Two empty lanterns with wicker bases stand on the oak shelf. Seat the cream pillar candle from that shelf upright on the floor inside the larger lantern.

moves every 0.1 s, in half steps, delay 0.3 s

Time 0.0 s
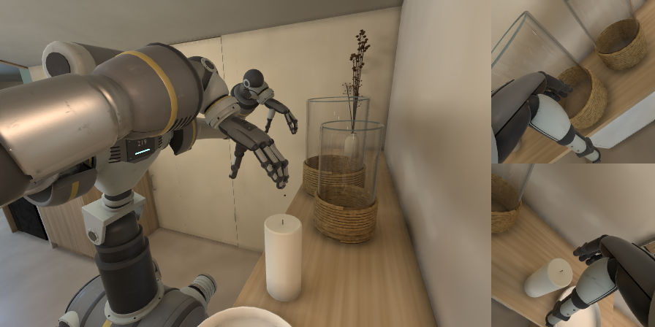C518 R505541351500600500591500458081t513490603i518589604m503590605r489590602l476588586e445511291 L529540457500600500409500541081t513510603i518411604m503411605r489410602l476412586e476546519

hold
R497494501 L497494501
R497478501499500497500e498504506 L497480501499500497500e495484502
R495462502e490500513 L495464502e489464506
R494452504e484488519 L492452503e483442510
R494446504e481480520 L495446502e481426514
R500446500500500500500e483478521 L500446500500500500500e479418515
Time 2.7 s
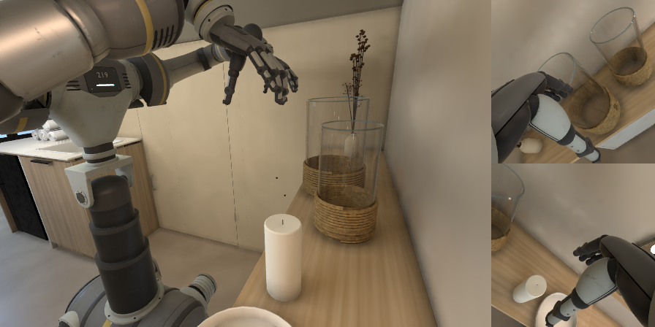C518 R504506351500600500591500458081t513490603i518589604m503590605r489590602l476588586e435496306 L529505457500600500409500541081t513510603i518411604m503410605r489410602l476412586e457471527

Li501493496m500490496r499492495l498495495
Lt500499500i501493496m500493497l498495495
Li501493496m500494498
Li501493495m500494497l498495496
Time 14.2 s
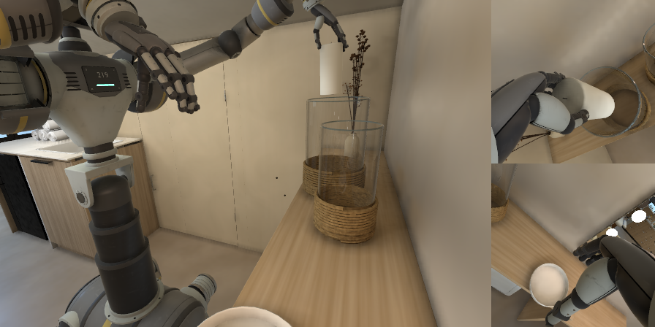C518 R472506338500600500591500458081t513490603i518589604m503590605r489590602l476588586e406492288 L563475456482597514405479524062t522466602i520389591m502394602r485406601l471401577e489464490

L530572501496500511500
L537584499495500513500
L539590500495500513500
L537592499497502512500e521528463
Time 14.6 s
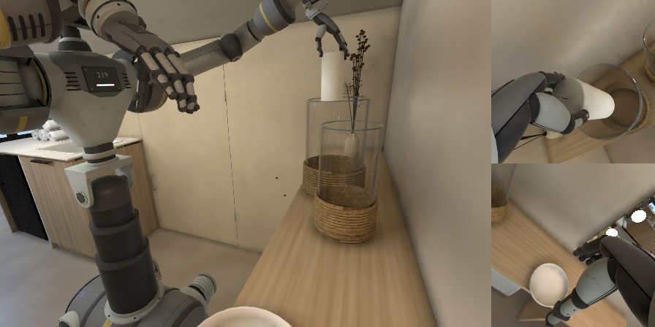C518 R472506338500600500591500458081t513490603i518589604m503590605r489590602l476588586e406492288 L565482456479597514406476524062t522466602i520389591m502394602r485406601l471401577e490468490

L530594501498502510500
L517596500498500506500
L504598500
L500598500
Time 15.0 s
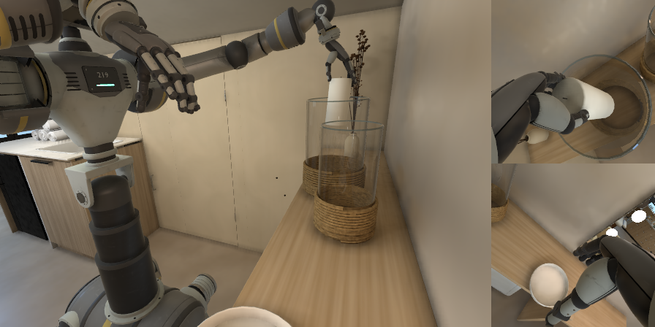C518 R472506338500600500591500458081t513490603i518589604m503590605r489590602l476588586e406492288 L573502456469594511409467526062t522466602i520389591m502394602r485406601l471401577e495475483

L499598502
L500598500e497538514
L500596500e496536509
L498586499e501534503
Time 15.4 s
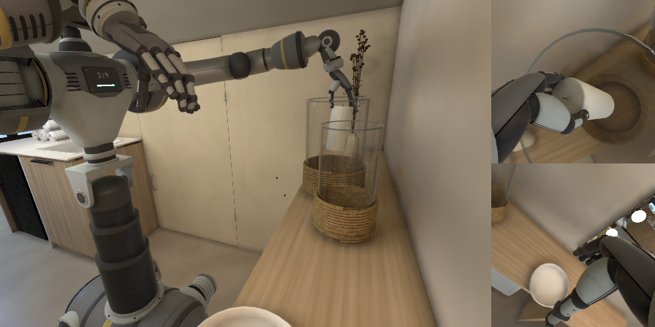C518 R472506339500600500591500458081t513490603i518589604m503590605r489590602l476588586e406492288 L575524456466594510410465526062t522466602i520389591m502394602r485406601l471401577e496485484

L498572499e500530500
L501550498
L501534498
L500514500
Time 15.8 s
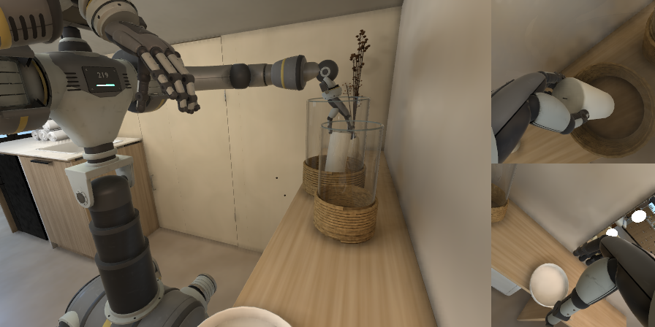C518 R472506338500600500591500458081t513490603i518589604m503590605r489590602l476588586e406492288 L575545456466594511410465526062t522466602i520389591m502393602r485406601l471401577e496493486

hold
hold
hold
hold
